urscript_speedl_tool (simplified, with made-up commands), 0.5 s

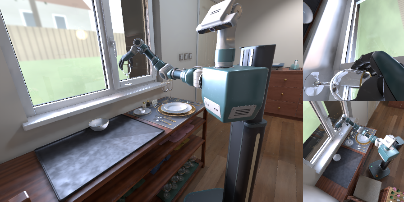R -215 92 1220, -18 91 38, -90 0 -43, 66, tips 15 7 125, 21 88 126, 4 88 126, -13 83 122, -28 85 109. Base. Camera 1245, -2 31 95, 100 7 0

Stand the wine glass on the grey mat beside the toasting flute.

speedl(in_tool([0.001, -0.001, -0.001, 0.00, 0.00, 0.00]), a=5)
rq_move(118)
set_thumb([0.000, 0.000, 0.000])
set_index([0.000, 0.000, 0.000])
set_middle([0.000, 0.000, 0.000])
set_ring([0.000, 0.000, 0.000])
set_little([0.000, 0.000, 0.000])
set_base([-0.029, 0.039, -0.522])
